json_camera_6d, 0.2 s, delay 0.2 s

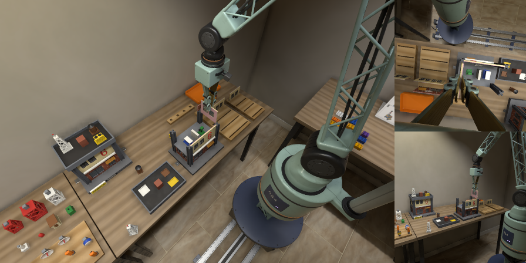R 57 -124 926, -1 60 80, -71 56 -42, 5. Base. Camera 930, 1 -60 -80
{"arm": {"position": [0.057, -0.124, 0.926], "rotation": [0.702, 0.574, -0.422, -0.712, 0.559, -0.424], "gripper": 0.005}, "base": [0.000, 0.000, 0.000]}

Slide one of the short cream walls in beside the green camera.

{"arm": {"position": [0.057, -0.119, 0.933], "rotation": [0.702, 0.574, -0.422, -0.712, 0.559, -0.424], "gripper": 0.000}, "base": [0.000, 0.000, 0.000]}
